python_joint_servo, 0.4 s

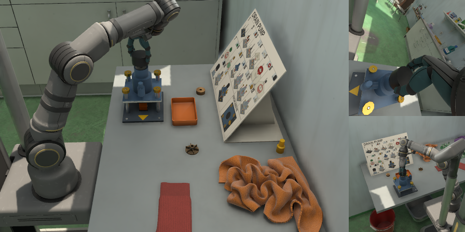R joints -20 20 20 66 30 101 -96, 321 299 203, 0 0 -100, -77 64 0, 52, tips 13 7 105, 18 71 105, 4 71 105. Torso joints 374. Base. Camera 410 -754 809, 1 77 -63, 100 -3 -1
arm.servo_j([-0.353, 0.352, 0.350, 1.148, 0.526, 1.765, -1.681])
arm.gripper.move(0.052)
arm.move_thumb(0.013, 0.007, 0.105)
arm.move_index(0.018, 0.071, 0.105)
arm.move_middle(0.004, 0.071, 0.105)
torso.move(0.374)
base.move(0.000, 0.000, 0.000)

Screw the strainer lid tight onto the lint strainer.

arm.servo_j([-0.351, 0.321, 0.350, 1.229, 0.514, 1.703, -1.718])
arm.gripper.move(0.037)
arm.move_thumb(0.014, 0.024, 0.103)
arm.move_index(0.018, 0.061, 0.105)
arm.move_middle(0.004, 0.064, 0.104)
